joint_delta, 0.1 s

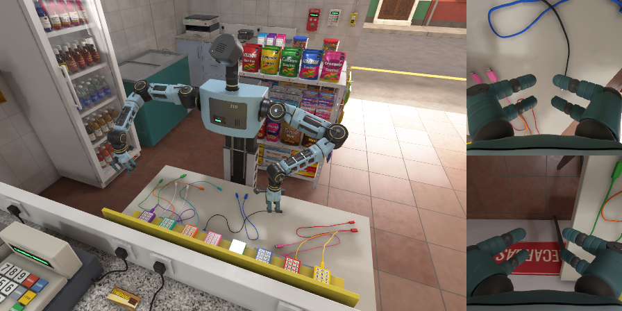R joints 70 94 -97 101 84 -60 -83, 368 -512 111, 8 -2 -100, -2 100 -2, 47, tips 19 -32 115, 19 32 115, -19 32 115, -19 -31 115. L joints 33 82 -64 130 63 -71 71, 320 300 95, 1 0 -100, -94 -34 -1, 20, tips 19 18 109, 19 -18 109, -19 -18 109, -19 18 109. Torso joints 784. Base. Camera 1125 406 1013, -75 -28 -61, -35 94 0

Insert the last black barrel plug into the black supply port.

R500501500501500500500499t500500500i500500500m500499500r500500500 L477515483513472530499499t500500500i500500500m500500500r500500500
